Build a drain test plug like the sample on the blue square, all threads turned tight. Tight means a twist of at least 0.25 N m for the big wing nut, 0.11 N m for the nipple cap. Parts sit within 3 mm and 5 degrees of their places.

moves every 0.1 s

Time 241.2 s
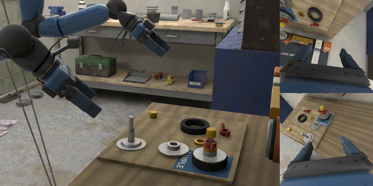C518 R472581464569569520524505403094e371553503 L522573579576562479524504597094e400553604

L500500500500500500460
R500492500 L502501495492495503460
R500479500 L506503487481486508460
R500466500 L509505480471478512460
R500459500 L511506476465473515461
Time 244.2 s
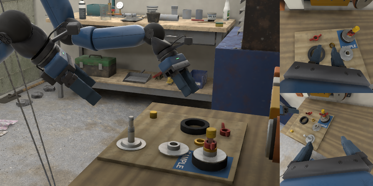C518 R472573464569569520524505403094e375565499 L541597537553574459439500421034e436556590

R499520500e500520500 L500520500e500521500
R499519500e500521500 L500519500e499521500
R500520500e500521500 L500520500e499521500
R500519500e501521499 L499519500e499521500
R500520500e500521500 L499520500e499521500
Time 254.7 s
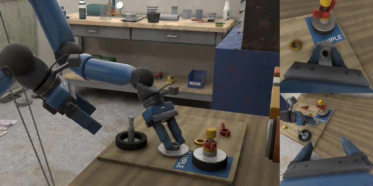C518 R471591464569569520524505403094e377587498 L526628502543574448423500437037e436575579

L499475500500501500500
L496462501500502500500
L489456504500502500500
L479458507500503500500
L469465510500503500500
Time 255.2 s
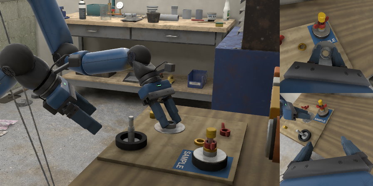C518 R472591464569569520524505403094e377587498 L521609504541574447421500439037e432578581

L462474513500502500500
L457482514500502500500
L455489514500503500500
L458494514
L469501510500502501500
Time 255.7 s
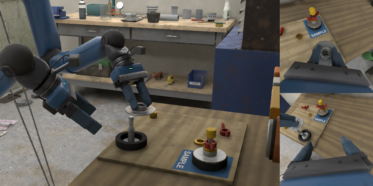C518 R471591464569569520524505403094e377587498 L501600511539574445418501442037e417584591

L481507506
L491506503
hold
hold
hold
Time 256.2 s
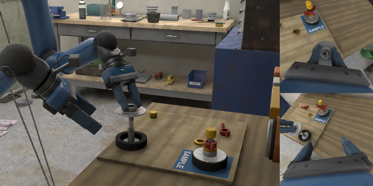C518 R472591464569569520524505403094e377587498 L494602514538574445418500443037e413585594

L499509500
L499518500
L500522500
L500522500
L500520500
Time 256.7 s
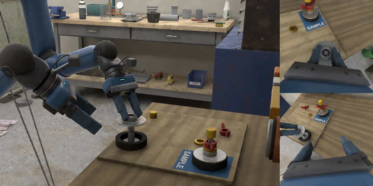C518 R471591464569569520524505403094e377587498 L494611514538574445418500443037e411586595

L499518500
L499520500
L500522500
L500517501
L500511501
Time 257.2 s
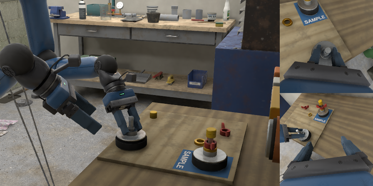C518 R471591464569569520524505403094e377587498 L494621514538574445418500443037e409586596

L500506500
hold
hold
L500501500500500500513
hold
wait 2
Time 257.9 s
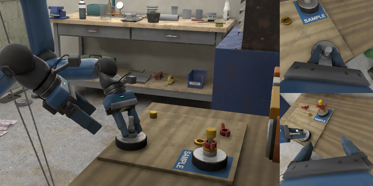C518 R471591464569569520524505403094e377587498 L494623514538574445418500443037e409586596

hold
hold
hold
hold
L499489500
L500475500500498500500
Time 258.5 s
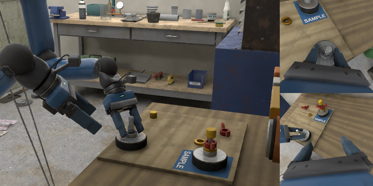C518 R471591464569569520524505403094e377587498 L494621514538574445418500443050e409586596

L501461500500497499500
L504456500500496500500
L518466501500495500500
L534482502500495500500
L545498502500496500500
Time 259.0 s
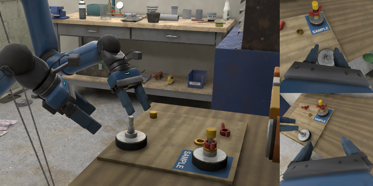C518 R471591464569569520524505403094e377587498 L499604514542574447422500438050e416584592

L549509503499496500500
L550513503499495499500
L549513503500495499500
L549513503500496499500
L549513503500496499500
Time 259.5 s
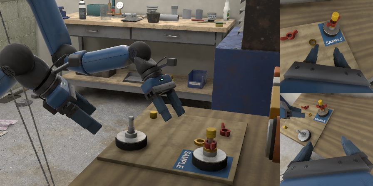C518 R471591464569569520524505403094e377587498 L529610515547573451428500431050e433578585

L547515503500496500500
L542516503499496500500
L530516503499496499500
L517514502
L507509501
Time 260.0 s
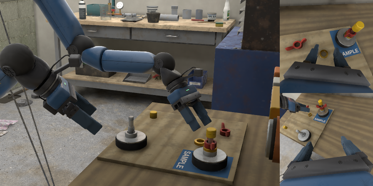C518 R472591464569569520524505403094e377587498 L548618516550573453432500427050e447570580

hold
hold
hold
hold
hold
L499508500
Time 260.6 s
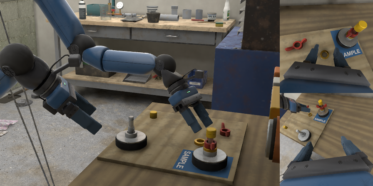C518 R471591464569569520524505403094e377587498 L548619517551572453432500426050e447569580

L499516500
L500520499
L500520499
L500517500
L500511501
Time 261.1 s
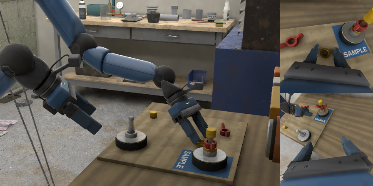C518 R472591464569569520524505403094e377587498 L548629516551572453432500427050e449568579

L500505501
hold
hold
L500500500500500500460
L500500500500500500460
L500500500500500500460
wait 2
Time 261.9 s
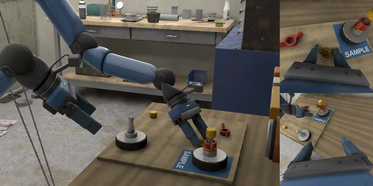C518 R471591464569569520524505403094e377587498 L548630517551572453432500426050e449567579

hold
L500500500500500500460
hold
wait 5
L489494499500501500500
L478487498500502500500
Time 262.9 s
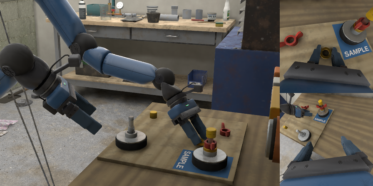C518 R472591464569569520524505403094e377587498 L546630516550572453432500427037e447569580

L468479498500503500500
L461474498500504500500
L457473498500505500500
L457473498500505500500
L457474497500505501500
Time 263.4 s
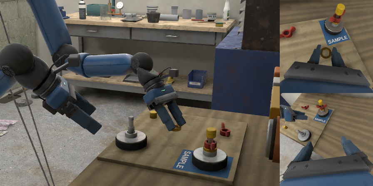C518 R471591464569569520524505403094e377587498 L528618516547572450427500431037e430580586

L457474497500505501500
L457473497500505500500
L457474497500505500500
L456478497500506500500
L459485497499506500500
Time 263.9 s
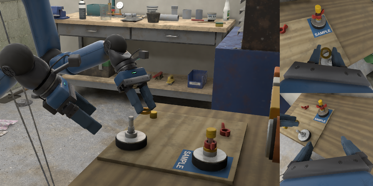C518 R471591464569569520524505403094e377587498 L504604515543573446421500438037e416584592

L472499497499505500500
L486510498
L495509499500502500500
hold
hold
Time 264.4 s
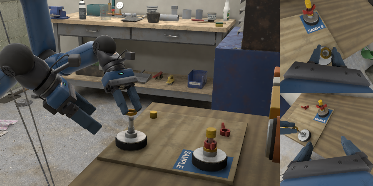C518 R472591464569569520524505403094e377587498 L493604514539572443417500444037e411586595

hold
L500510500
L501520500
L500524500
L500522500
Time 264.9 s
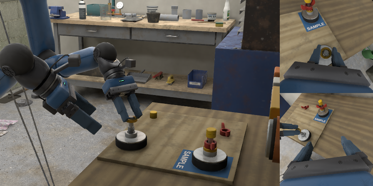C518 R471591464569569520524505403094e377587498 L494611514539572443417500444037e410586596

L500517500
L500513500
L499511501
L499509501
L500505500
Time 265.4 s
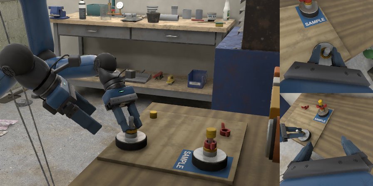C518 R471591464569569520524505403094e377587498 L494619514539572443417500444037e409586597

hold
hold
L500501500500500500513
hold
hold
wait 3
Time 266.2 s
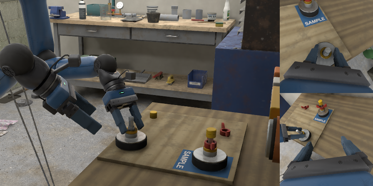C518 R471591464569569520524505403094e377587498 L494620514539572443417500444050e409586597

L500499500
hold
hold
hold
L500487500
L500473500
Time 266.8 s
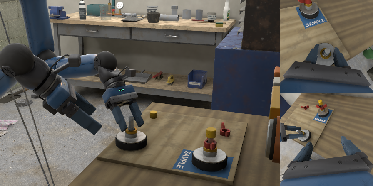C518 R471591464569569520524505403094e377587498 L494617514539572443417500444050e409586597

L500462500500501500500
L503456500500502500500
L517460504500502500500
L532471508500502500500
L542484511500502500500
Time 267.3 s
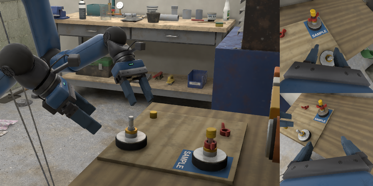C518 R471591464569569520524505403094e377587498 L503596516537572442416500446050e418584592

L547494512500502500500
L550497513
L550497513499501500500
L549497513499502500500
L549496514
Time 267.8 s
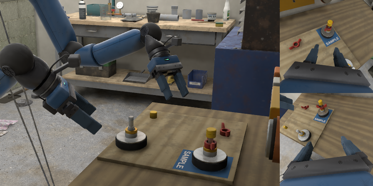C518 R471591464569569520524505403094e377587498 L531595523535572440414499450050e437577588

L549496514500501499500
L548497513500501499500
L548497513500501499500
L548496513500501500500
L547496513500501500500
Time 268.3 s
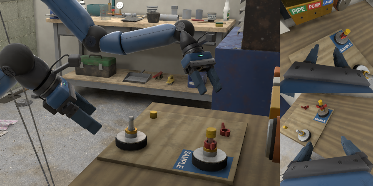C518 R471591464569569520524505403094e377587498 L555593529534571438413500452050e459563587

L543497512500501499500
L533498509500501499500
L522498505
L511499503
hold
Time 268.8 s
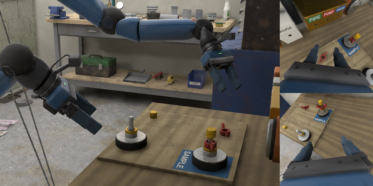C518 R472591464569569520524505403094e377587498 L571593534533571438412500453050e473546588

L499500500500500500500
hold
hold
R500504500e500504500 L500504499e500503500
R500511500e500511500 L500511500e500510500
R500518500e500518500 L500518500e500517500
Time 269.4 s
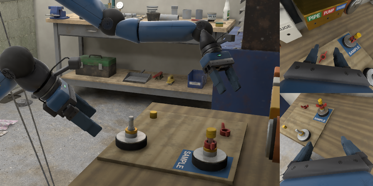C518 R471594464569569520524505403094e377589498 L571595533533571438412500453050e473548588

R500523500e499521501 L500523500e500520500
R500525500e498521502 L500525500e501520500
R500522500e499520501 L500521500e500520500
R500520500e500520500 L500520500e500520500
R500520500e500520500 L500520500e500520500
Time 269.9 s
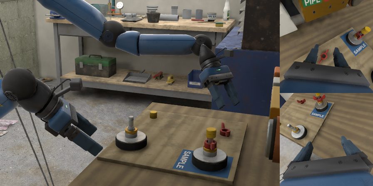C518 R472606464569569520524505403094e376600499 L571608533533571438412500453050e474559588

R500520500e500520500 L500520500e500520500
R499519500e500520500 L500519500e500520500
R499518501e500520500 L500518500e500521500
R500515501e502520499 L500514500e499521500
R500508500e503515498 L499508500e499516500
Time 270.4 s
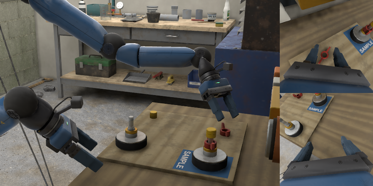C518 R472617464569569520524505403094e376611499 L571618533533571438412500453050e474570588

hold
hold
hold
hold
L500503500
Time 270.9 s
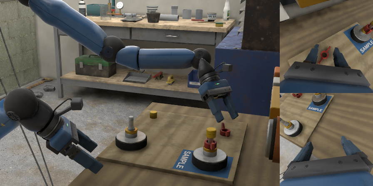C518 R471617464569569520524505403094e377613498 L571618533533571438412500453050e473572588

L500514500
L500524500
L499525500
L500520500
L500511500
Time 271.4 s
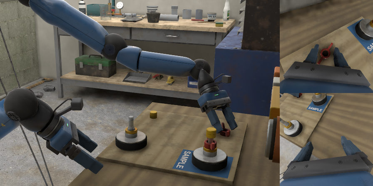C518 R472617464569569520524505403094e377613498 L571629533533571438412500453050e475569587

hold
hold
L499500500500500500460
L500500500500500500460
L500500500500500500460
L500499500500500500460
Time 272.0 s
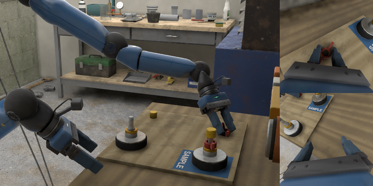C518 R472617464569569520524505403094e377613498 L571630533533571438412500453034e476568587

L499500500500500500467
hold
hold
L500500500
hold
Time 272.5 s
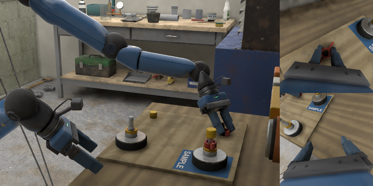C518 R472617464569569520524505403094e377613498 L570630533533571438412500453033e475569587

hold
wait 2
R500498500 L500498500
R500494500e500494500 L500493500e500493500
R500487500e499486500 L500486500e501485500
R500480500e500481500 L500480500e500480500
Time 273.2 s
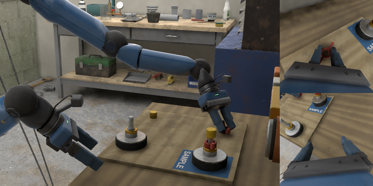C518 R472614464569569520524505403094e377610498 L571627533533571438412500453033e475566587

R499475500e501480499 L499475500e498483500
R499474500e502479498 L499473500e498483500
R500477500e500479500 L499477500e499481500
R500479500e500479500 L500479501e500479500
R500480500e500480500 L500480501e500479500
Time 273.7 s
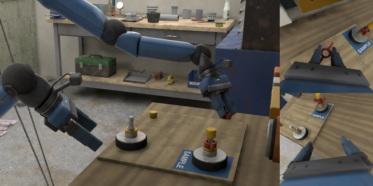C518 R472601464569569520524505403094e378598498 L571614533533571438412500453033e475555587

R500480500e500480500 L500480500e500480500
R500480501e500480500 L499480500e500480500
R499480501e499480501 L499479500e500480500
R499480500e499479501 L500480500e500479500
R500479500e500480500 L500480500e500479500
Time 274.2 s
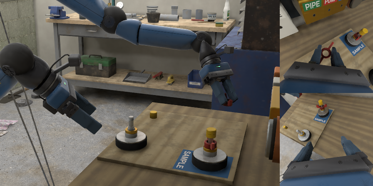C518 R471590464569569520524505403094e377587498 L571602533533571438412500453033e475544587

R500480500e500480500 L500480500e500479500
R500484500e498480502 L499484500e502477500
R500491500e497485502 L499491500e502481499
hold
L500499500
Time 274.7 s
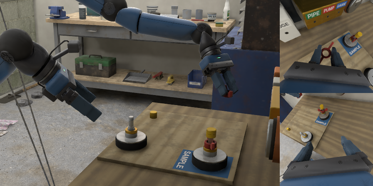C518 R472583464569569520524505403094e377579498 L570596533533571438412500453033e475534587

hold
hold
hold
R499499500 L489500497
L478501494500499500500
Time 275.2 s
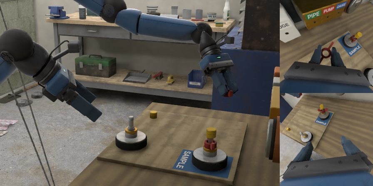C518 R472583464569569520524505403094e377579498 L569596533533571438412500453033e473538587

L467504492
L459503490500499500500
L453504488500498500500
L451505487500498500500
L450505486500498500500
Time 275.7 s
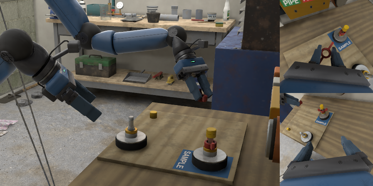C518 R472583464569569520524505403094e377579498 L546598527535571439413500450033e450562588

L449504486499498500500
L449505486499498500500
L449505486
L450505486500499500500
L450505486500498500500
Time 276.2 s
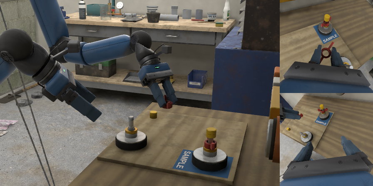C518 R472583464569569520524505403094e377579498 L518601520538571440415500447033e426574591

L451505487500498500500
L452504488500498501500
L460504489
L471503492500499500500
L483502495
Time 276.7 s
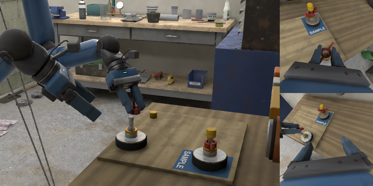C518 R471583464569569520524505403094e377579498 L495604514540571442417500444033e410578596

L493501498
hold
hold
L500508500
L500517500
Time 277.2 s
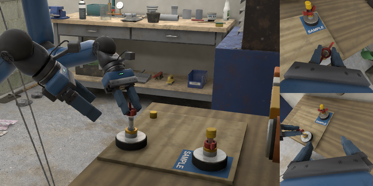C518 R472583464569569520524505403094e377579498 L494605513540571442417500444033e409578597

L499522500
L500522501
L500517501
R500500500 L500510500
L500505500
